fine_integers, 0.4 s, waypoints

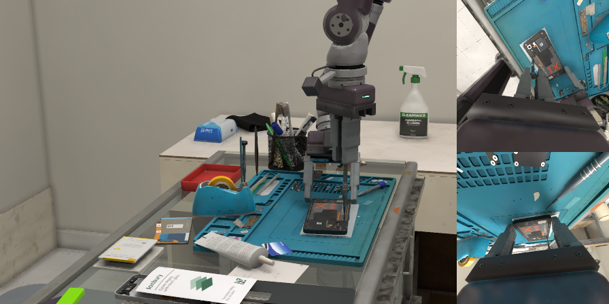R 402 74 25, -8 59 -80, -99 -14 0, 74. L 357 171 135, 0 -1 -100, 80 -60 0, 14. Base. Camera 121 1414 486, 33 -91 -26, -94 -33 -3
40219,7434,2519,-19971,17297,6604,7446,35721,17088,13451,28044,14033,-24,1374,0,0,0

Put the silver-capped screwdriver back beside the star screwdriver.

40216,7410,2539,-19928,17282,6635,6800,35882,17161,13451,19278,24730,-7,0,-4,7,0
